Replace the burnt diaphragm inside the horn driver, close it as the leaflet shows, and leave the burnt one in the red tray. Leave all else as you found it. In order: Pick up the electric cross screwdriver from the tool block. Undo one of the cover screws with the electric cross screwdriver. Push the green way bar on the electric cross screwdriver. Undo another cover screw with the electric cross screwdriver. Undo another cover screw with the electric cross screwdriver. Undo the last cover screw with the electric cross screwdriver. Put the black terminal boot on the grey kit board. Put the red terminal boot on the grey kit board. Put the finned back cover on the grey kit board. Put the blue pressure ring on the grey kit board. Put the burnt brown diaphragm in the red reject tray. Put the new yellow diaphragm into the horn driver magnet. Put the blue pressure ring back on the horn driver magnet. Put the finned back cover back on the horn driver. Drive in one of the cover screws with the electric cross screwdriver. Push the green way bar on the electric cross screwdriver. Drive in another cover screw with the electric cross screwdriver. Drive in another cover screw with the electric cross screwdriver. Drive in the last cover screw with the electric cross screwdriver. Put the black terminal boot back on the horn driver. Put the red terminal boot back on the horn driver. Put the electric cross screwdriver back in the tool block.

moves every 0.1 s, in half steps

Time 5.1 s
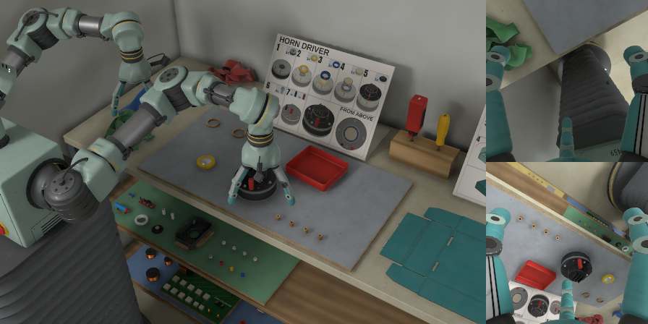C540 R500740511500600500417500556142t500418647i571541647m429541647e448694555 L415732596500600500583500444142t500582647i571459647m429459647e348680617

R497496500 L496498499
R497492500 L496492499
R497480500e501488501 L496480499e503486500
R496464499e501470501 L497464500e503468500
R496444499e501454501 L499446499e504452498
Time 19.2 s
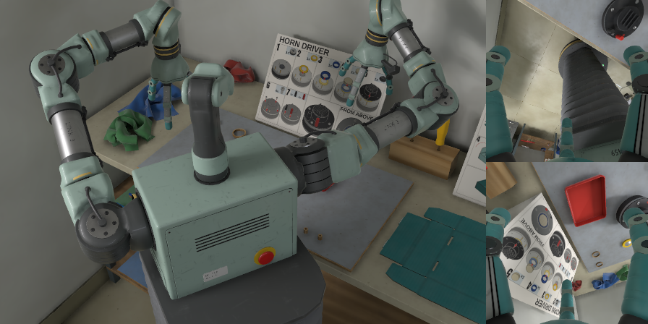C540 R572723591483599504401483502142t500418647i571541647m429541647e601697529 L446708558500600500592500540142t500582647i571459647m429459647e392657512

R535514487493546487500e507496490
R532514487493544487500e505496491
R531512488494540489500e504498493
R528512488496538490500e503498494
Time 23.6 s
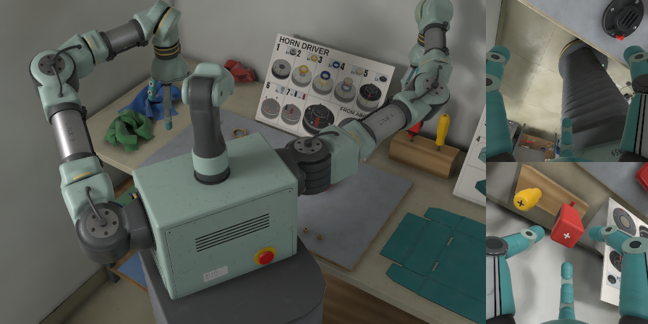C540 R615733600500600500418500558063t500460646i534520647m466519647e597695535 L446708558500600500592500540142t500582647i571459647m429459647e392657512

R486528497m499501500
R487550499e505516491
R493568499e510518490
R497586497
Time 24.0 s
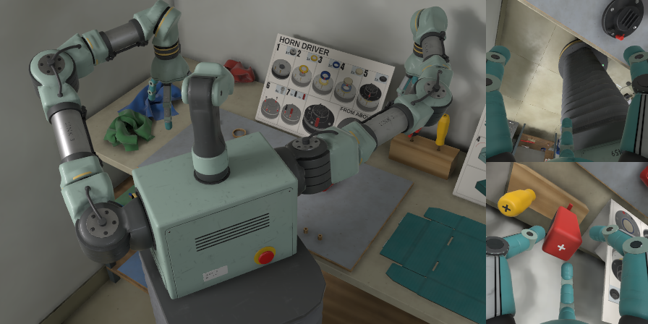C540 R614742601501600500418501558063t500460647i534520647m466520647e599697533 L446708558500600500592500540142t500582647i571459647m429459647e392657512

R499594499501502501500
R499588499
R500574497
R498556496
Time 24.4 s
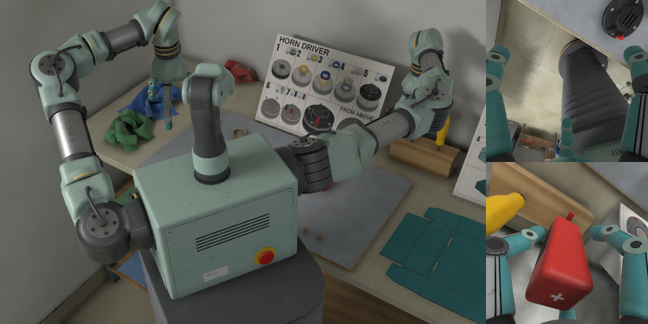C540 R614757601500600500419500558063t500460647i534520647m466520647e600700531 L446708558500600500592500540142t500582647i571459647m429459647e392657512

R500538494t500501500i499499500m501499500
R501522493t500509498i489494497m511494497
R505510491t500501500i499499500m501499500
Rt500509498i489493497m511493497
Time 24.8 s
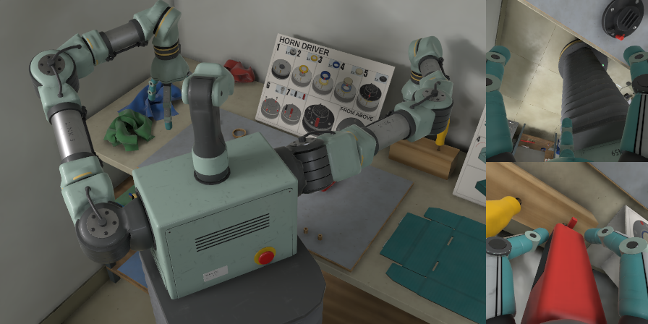C540 R615762601500600500419500558053t500465646i529517646m471517646e600702531 L446708558500600500592500540142t500582647i571459647m429459647e392657512

Rt500499501i502501501m498501501
hold
Rt500501500i498500500m502500500
Rt500515495i481489493m519490493
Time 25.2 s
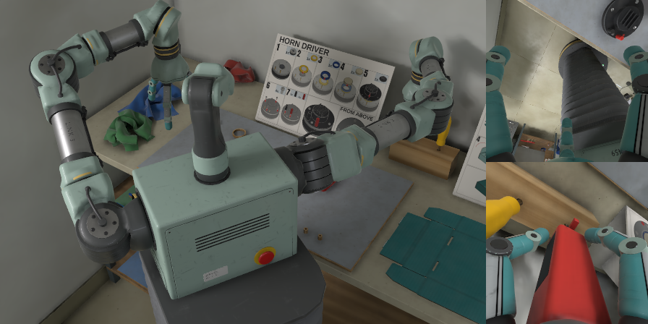C540 R615762600500600500419500558049t500467646i528516646m472516646e600702530 L446708558500600500592500540142t500582647i571459647m429459647e392657512

Rt500526490i468482484m532482484
Rt500527487i465481478m535481478
R498490496
R498476496t500525488i466482479m534482479
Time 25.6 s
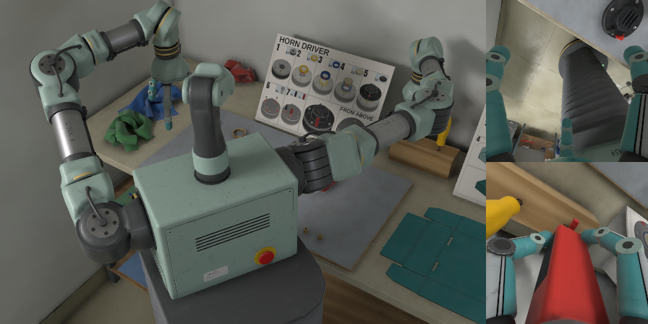C540 R615762600500600500419500558041t500472644i526514645m474513645e600702530 L446708558500600500592500540142t500582647i571459647m429459647e392657512

R497454497
R497430494
R497412494
R497408494
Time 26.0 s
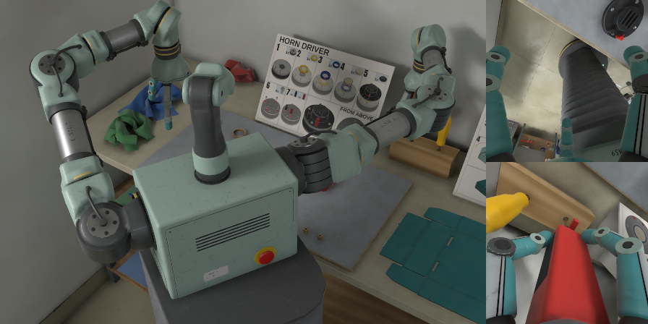C540 R615751600500600501419500558041t500472644i526514645m474513645e601699531 L446708558500600500592500540142t500582647i571459647m429459647e392657512

R496418496
R497436497
R497456497
hold
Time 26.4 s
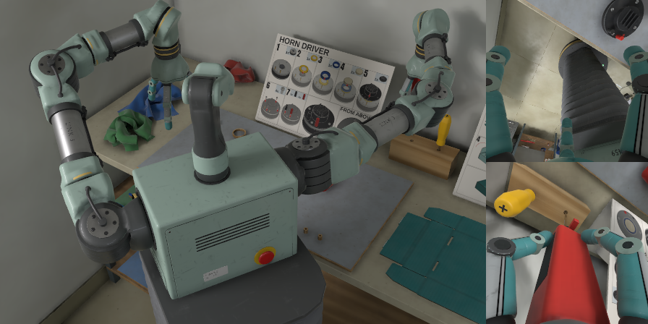C540 R615741600500600500419500558041t500472644i526514645m474513645e599697532 L446708558500600500592500540142t500582647i571459647m429459647e392657512

Ri465483479m535483479
hold
R498494496
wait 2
R485492483 L501508493503496497500
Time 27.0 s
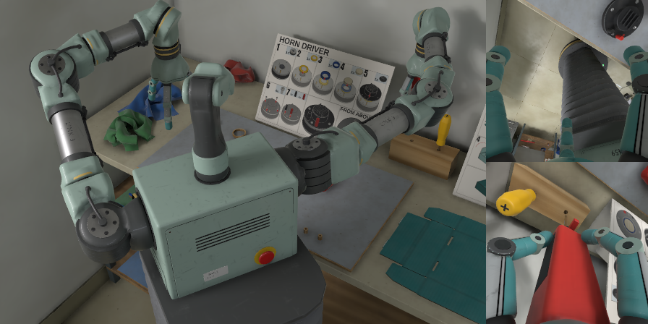C540 R614740600500600500419500558041t500472644i526514645m474514645e599697532 L446709558500600500591500541142t500582647i571459647m429459647e392657512

R470490471 L505522489505492491500
R447486452 L508542483510488487500
R427484438 L512558479512482484500
R404482430 L515572476517478480500
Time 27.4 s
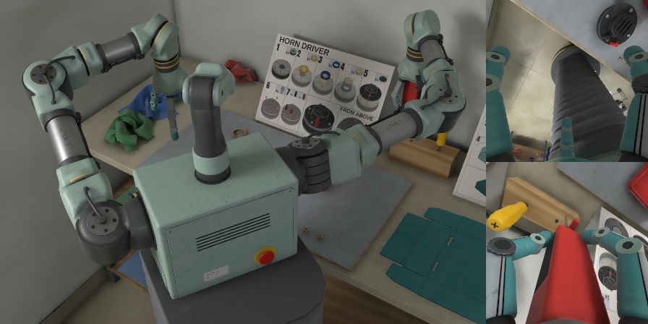C540 R606739593500600501419500558041t500472644i526514645m474514645e604696525 L448716556507600506588491547142t500582647i571459647m429459647e387663512

R387482430500498500500 L519584471518474476500
R376484439 L521590470521474473500
R369486446499496501500 L522592468519472471500
R365488456499496501500t500524489i464484478m536484478 L523592470519472471500
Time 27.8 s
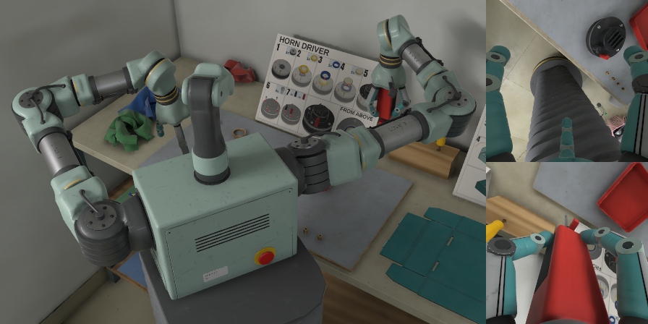C540 R585737584501600501418500557041t500472644i526514645m474514645e608694518 L452732551520596519576473558142t500582647i571459647m429459647e377679512

R363488463499496501500 L523588470518472473500
R361490472499496501500 L521578473518476476500
R361490478500496503500 L518566476515480478500
R360490485500496503500 L514548480511486486500
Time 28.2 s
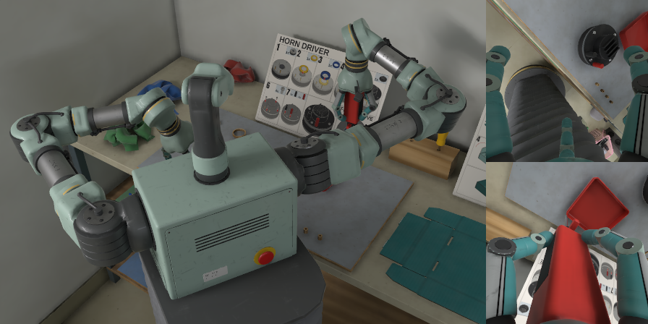C540 R561736579501600501417500555041t500473644i526515645m474514645e604696524 L456745548529590532563457565142t500582647i571459647m429459647e371696511

R360490487e445516583 L510532484507490490500e496534499
R361490489499496501500 L504516490e497534497
R361490489500496500500 Le499522499
R361490489500496500500
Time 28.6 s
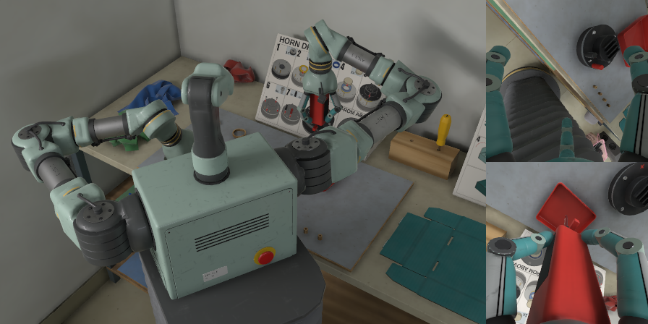C540 R538735578500600500415500553041t500473644i526515645m474514645e594698539 L457749547531588535559453566142t500582647i571459647m429459647e371702510

R358492489500496500500e409506593 L498498496501500499500
R358490489e403500587
R360490487500496503500e394496581
R361490489500496503500e388500576
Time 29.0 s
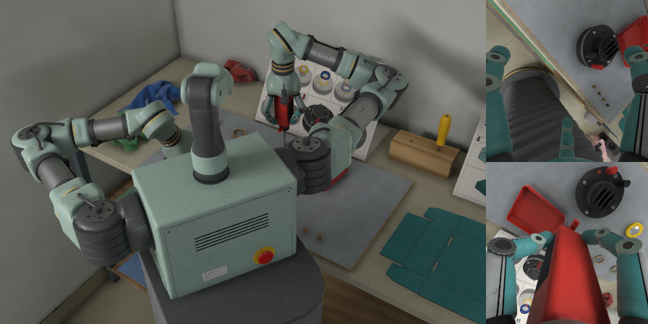C540 R513734577500600500414500552041t500473644i526515645m474514645e578699554 L457749547532588535559453565142t500582647i571459647m429459647e370702510

R361492489501496501500e383506570 L500498497
R361492489500496500500
R364492489500496500500
R375492491500496500500
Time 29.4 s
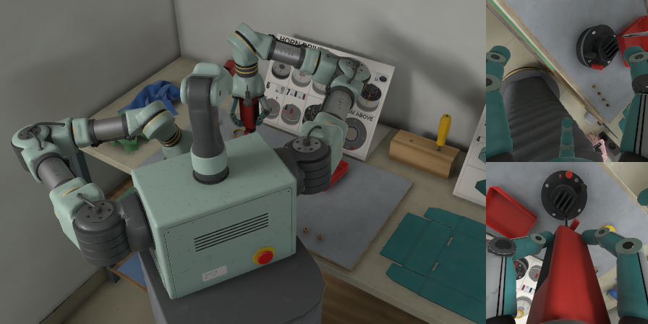C540 R490734575500600500413501550041t500473644i526515645m474514645e557699565 L457749547532588535559453565142t500582647i571459647m429459647e371702510

R392492491501496501500t500522490m537484478
R419492492
R443492493
R469494495
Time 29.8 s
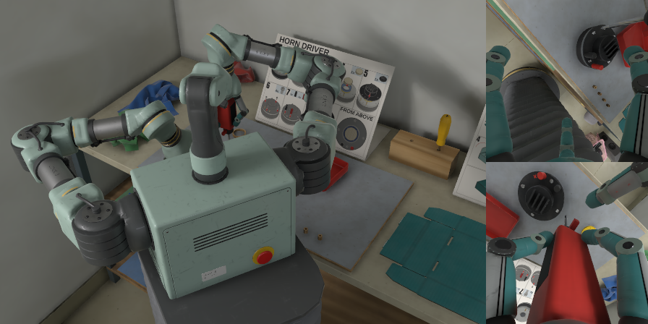C540 R476733575500600500412500548041t500473644i526515645m475514645e543699570 L457749547532588535559453565142t500582647i571459647m429459647e371702510

R484494496
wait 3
Ri463484477m537484477
hold
L497496494
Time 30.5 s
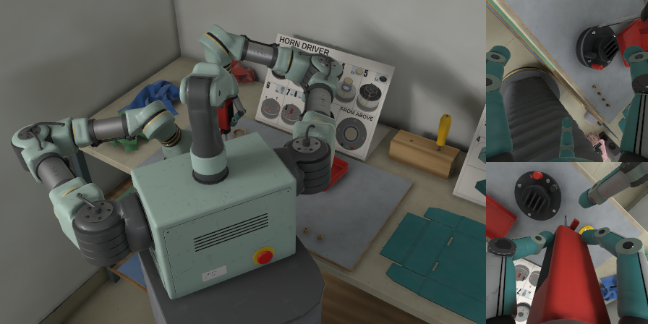C540 R475733574500600500412500548041t500473644i526515645m474514645e541699570 L457749547532588535559453565142t500582647i571459647m429459647e371702510

hold
hold
hold
hold
R500496497 B500500498
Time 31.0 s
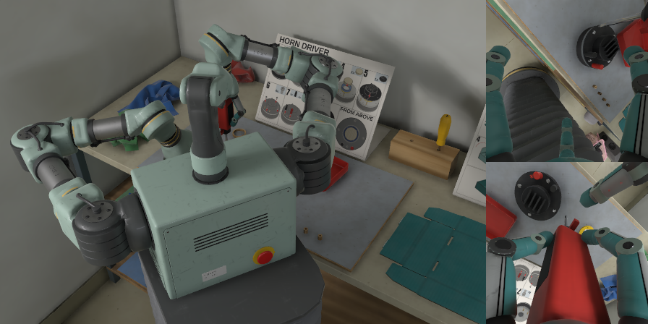C540 R475733574500600500412500548041t500473644i526515645m474514645e541699570 L457748546532588535559453565142t500582647i571459647m429459647e370702510

B501502493
B502504484
B502506475
B503508467
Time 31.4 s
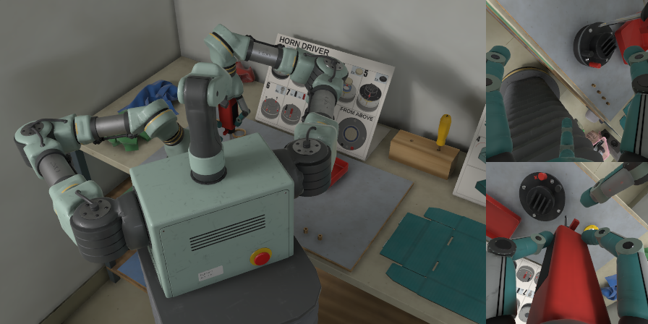C540 R479734575500600500415500552041t500473644i526515645m474514645e545699567 L460748547533588534562453563142t500582647i571459647m429459647e372702515

Rt500521491i462484477m538484477 B504509459
B505511452
B506513445
B507514439
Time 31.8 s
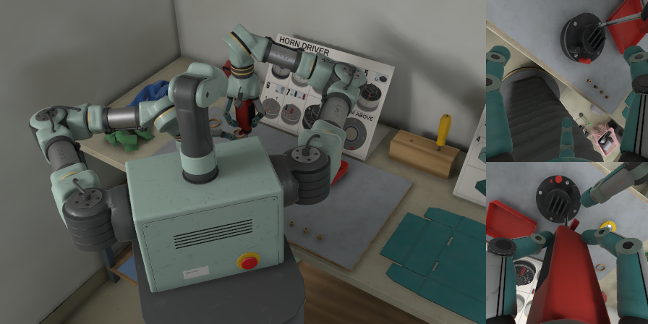C540 R492733573500600500423499564041t500473645i526515645m474514645e555699557 L469748549538588529570453553142t500582647i571459647m429459647e377702529

B507515433
B508517429
B508518425
B509518421
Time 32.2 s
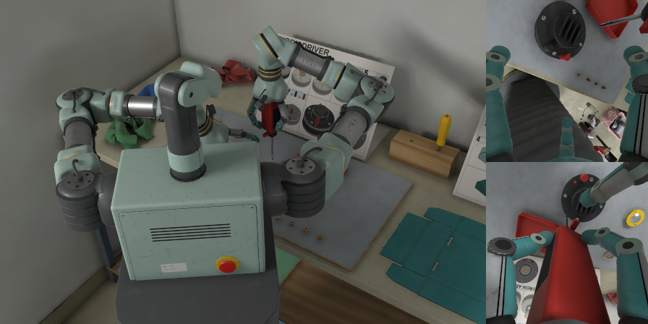C540 R512733567500600500440500580041t500473645i526515645m474514645e572699533 L484748549543588519581453535142t500582647i571459647m429459647e392702555

B509518419
B509519417
B509519417
B509519417
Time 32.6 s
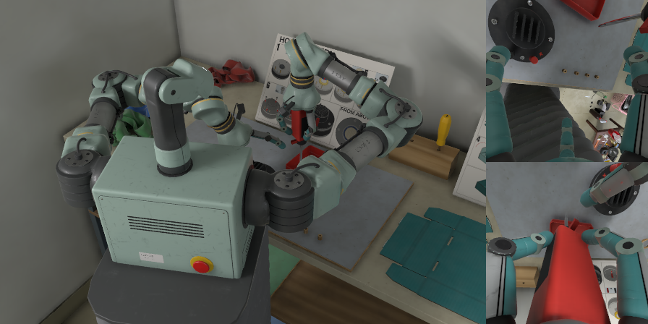C540 R530733558500600500459500591041t500473645i526515645m474514645e579699514 L498748546546588509587453516142t500582647i571459647m429459647e407702570

B509518419
B509518421
Rt500520491i462485476m538485476 B509518424
B508517428
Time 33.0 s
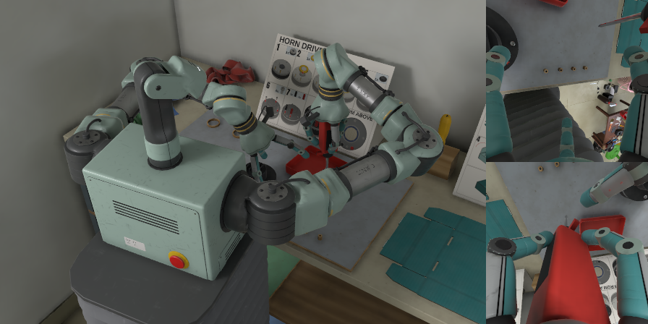C540 R545733543500600501482499598041t500473645i526515645m474514645e583699489 L512748540547588498588453495142t500582647i571459647m429459647e429702584

B507515433
B507514438
B506513444
B505511451
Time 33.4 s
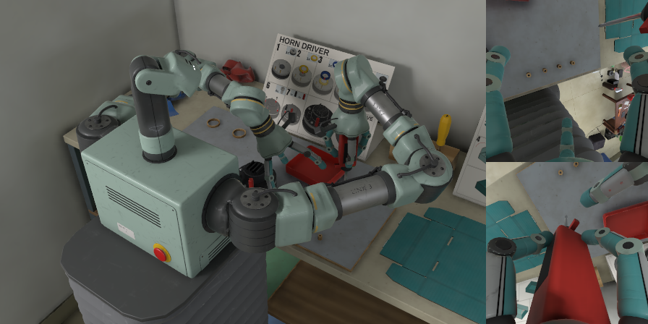C540 R555733529500600501501499600041t500473645i525515645m474514645e582699469 L521748532546588489586453479142t500582647i571459647m429459647e449702591

B504510459
B503508466
B503506474
B502504483
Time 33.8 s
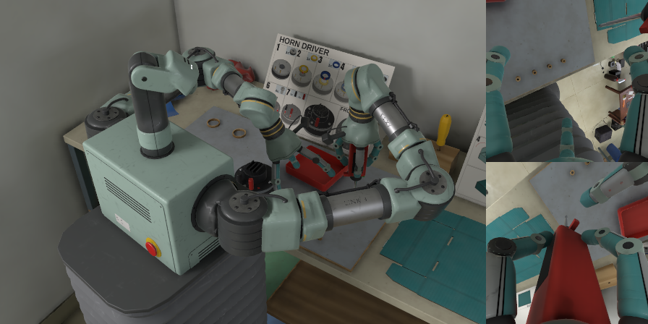C540 R559733521500600500512499599041t500473645i525515645m474514645e580699458 L526748527544588484583453470142t500582647i571459647m429459647e460702594

B501502491
hold
hold
hold
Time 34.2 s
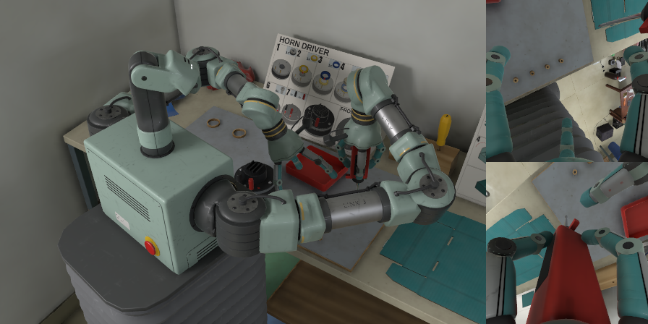C540 R560733519500600500514500599041t500473645i525515645m474514645e579699457 L527748527544588483582453468142t500582647i571459647m429459647e462702594

L507500501
Rt500519492i461485475m539485475 L517504502500498500500
L524504501
L525500499
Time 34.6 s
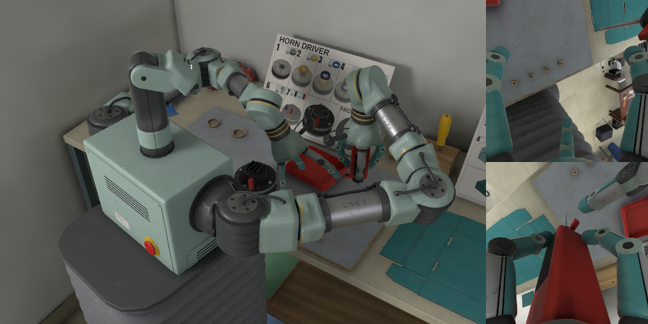C540 R560733520500600500514500599041t500473645i525515645m474514645e579699457 L529749527544588483583453469142t500582647i571459647m429459647e463703593

L523498497
L521496495
L515496495
Rm538486477 L513496498
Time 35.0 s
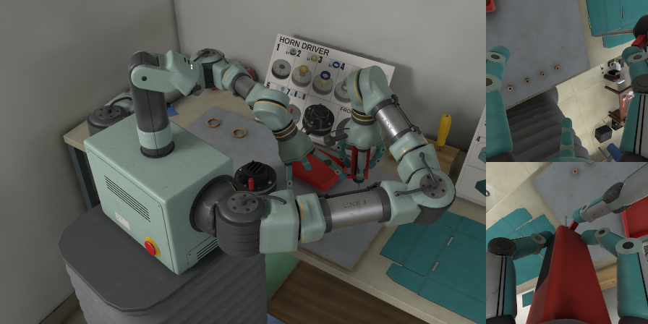C540 R560734519500600500514499599041t500473645i525515645m474514645e579699457 L534749526544588484583453469142t500580647i571459647m429459647e465702592

L507498498
Ri461485476m539486476
L492498500
L480498500
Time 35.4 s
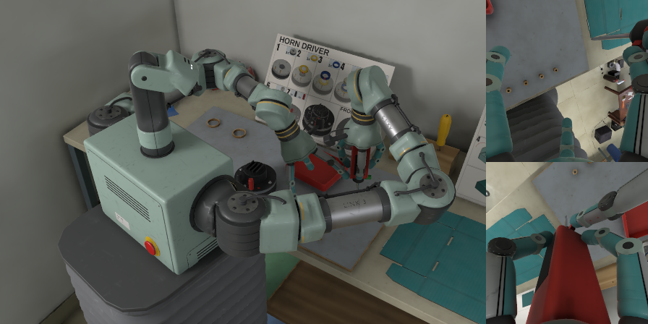C540 R560733520500600500513500599041t500473645i525515645m475514645e579699457 L535749526544588484583453469142t500581647i571459647m429459647e466703591

L469498503
L463498504
L472498503
hold
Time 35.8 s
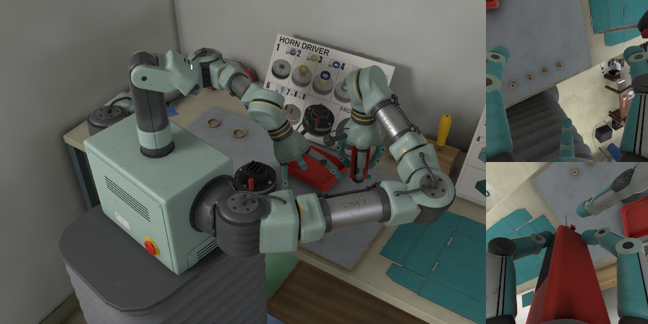C540 R560733520500600500513500599041t500473645i525515645m475514645e579699457 L530749527544588484583453469142t500582647i571459647m429459647e463703593

L492498500
hold
hold
hold
R487496507500494500500 L482496502t500492500i493504500m507504500
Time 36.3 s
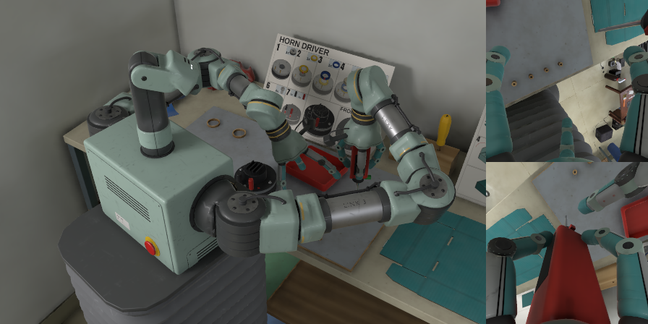C540 R560733520500600500514500599041t500473645i525515645m475514645e579699457 L529749527544588484583453469142t500582647i571459647m429459647e463703593

R478498515500488500500 L465496508501500501500t500488500i489506500m511506500
R461500526500478500500 L441498518503502506500t500489500i490506500m510506500
R450500535500470500500t500518493 L423502531504504510500t500492500i491505500m509505500
R439502544500462500500 L406506549505504513500t500494500i490506500m510506500
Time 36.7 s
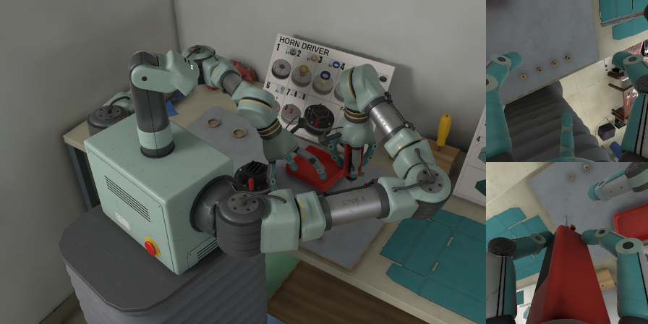C540 R555734523500600500503500600041t500472645i525515645m475514645e578699462 L521750530542590484584456468120t500568647i559466647m441466647e458701597

R430504550500456500500 L398508563506504514500t500495500i490506500m510506500
R425506553500454500500 L395508572506504514500t500495500i491505500m509505500
R425506553500452500500 L396510574507504515500t500493500i490506500m510506500
R426506554500452500500 L397510576507504515500t500492500i490506500m510506500
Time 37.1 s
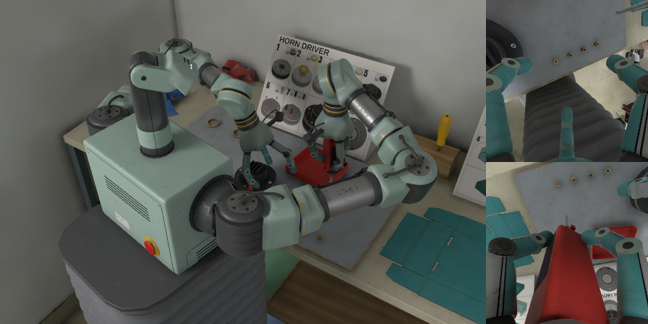C540 R543736532500600500476500597041t500472645i525515645m475514645e574699473 L504751542534593487586463465096t500561647i547473647m453473647e441700604

R428504552500454500500 L398510577507506515500t500492500i490506500m510506500
R428504552500454500500 L398510577506506517500t500491500i490506500m510506500
R426504551500454500500 L398510577506504517500t500491500i496502500m504502500
R426504551500452500500 L398512577509504517500t500492500i495503500m505503500
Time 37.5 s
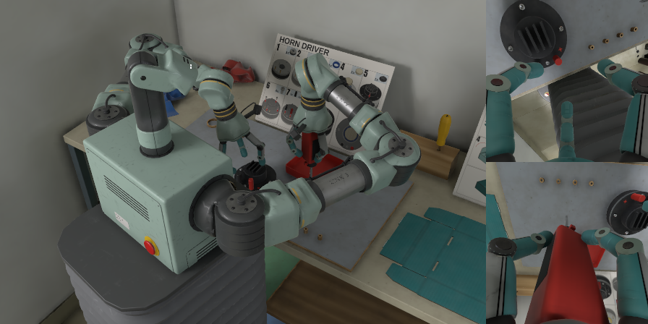C540 R531737542500600500451500587041t500472645i525515645m475514645e568698486 L486754555525596489588473461072t500550647i536479647m464479647e420697608

R426506551500452500500 L398510577509504517500t500489500
R428506552501452501500 L398510577507504515500t500496499i493504498m507504498
R429506551501454501500 L400510576507504515500t500487497i482510494m518510494
R429506551501454501500 L400512576507504515500t500496499i497502499m503502499
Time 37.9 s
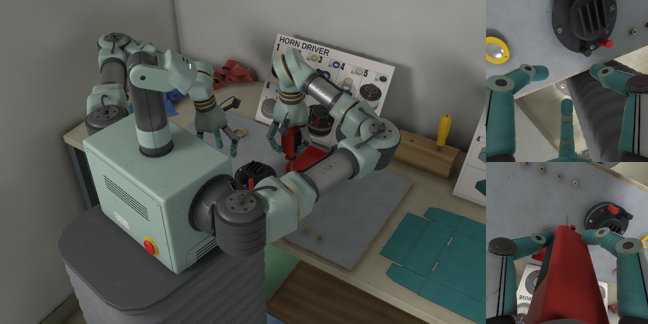C540 R518739551500600499428500570041t500472645i525515645m475514645e560697497 L469756569516598493589482457052t500539646i527484645m473484645e398696607

R432508548500454500500 L401510577509504517500t500499501i506497502m494497502
R439510544500460500500 L401510577507504518500
R448510536500466500500 L404510574507506515500
R465512522501476501500 L414510564506504514500
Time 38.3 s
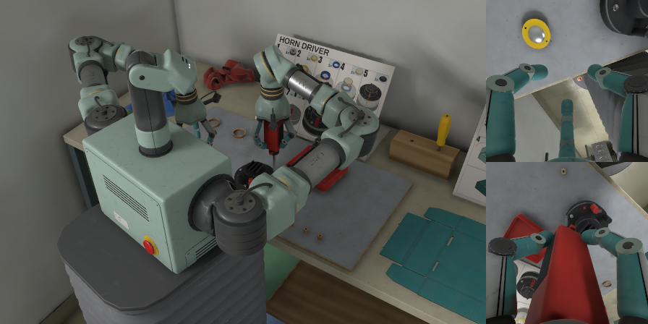C540 R507741559500600499413501550041t500472645i525515645m475514645e552696507 L451759583507600497589492455059t500538647i532482647m468482647e380695602

R479514510503484500500 L426508554506504511500i501499500m499499500
R490510502 L446504539504502510500
L461502526504502507500
R500498497 L478500515
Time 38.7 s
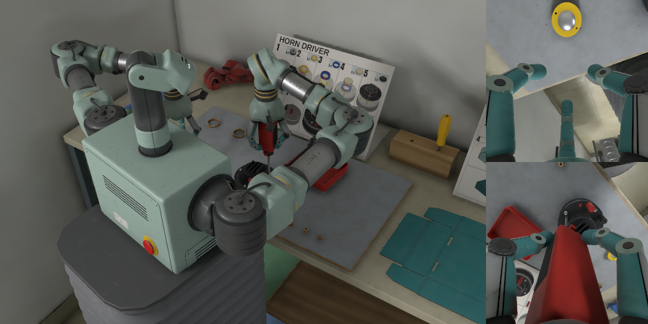C540 R505744561500600500410500544041t500472645i525515645m475514645e550697509 L441760591501600499588499453060t500538647i533481647m467481647e370696598

hold
L497496500
L500496497
hold
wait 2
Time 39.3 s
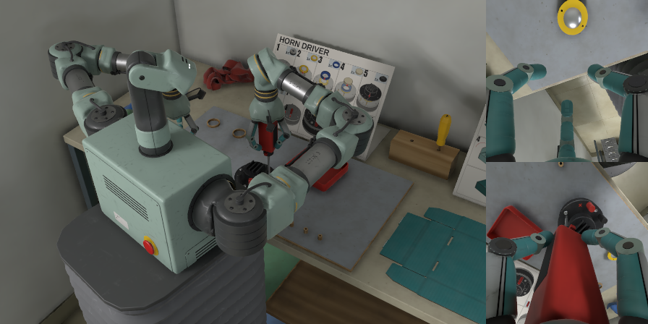C540 R505744561500600500410500544041t500472645i525515645m475514645e550698509 L439760593500600500588500453060t500538647i533481647m467481647e369696597

Rt500517493i461486476m540487476
R503496494 L503496494
R504496493
L503496494
hold
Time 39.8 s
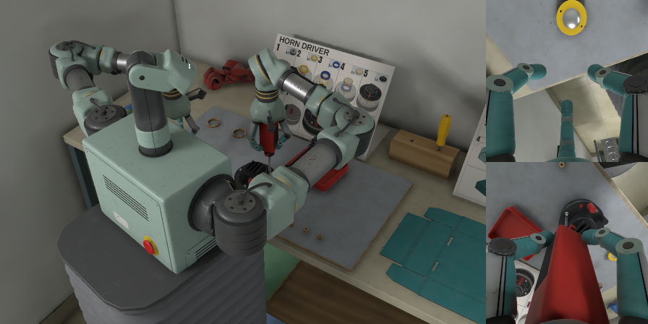C540 R505744561500600500410500544042t500472645i526515645m475515645e550698508 L440760592500600500588500453060t500538647i533481647m467481647e370696597

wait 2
R500500497
R499506499499500499500e494512506
R499510499 Le507496501
R500512497
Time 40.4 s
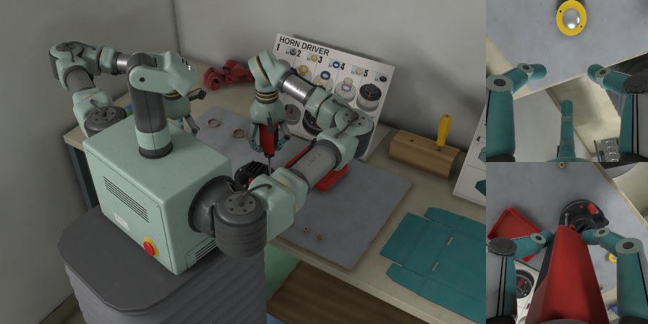C540 R505746561500600499410501544042t500472645i526515645m475515645e550699508 L440760592500600500588500453060t500538647i533481647m467481647e370696597

R500508497i461487476m539487476
R501512496
R500512497
R500510497
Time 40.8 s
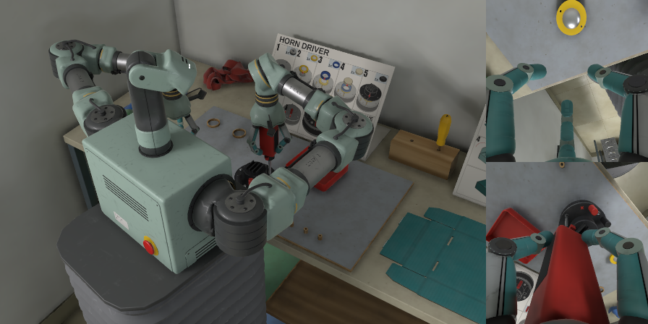C540 R505748561501600499410501544042t500472645i525515645m475515645e550700508 L440760592500600500588500453060t500538647i533481647m467481647e370695597

R498510496
R500512494t500516494i462487478m539488477
R501512496
Ri461487476
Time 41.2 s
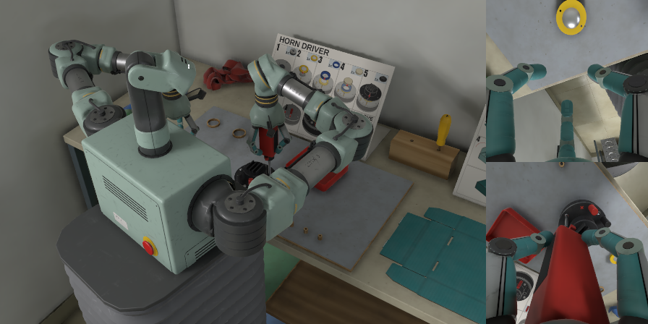C540 R505748561501600500410501544042t500472645i526515645m475515645e550701508 L440760592501600500588500453060t500538647i533481647m467481647e370695598

hold
Ri462488478
hold
hold
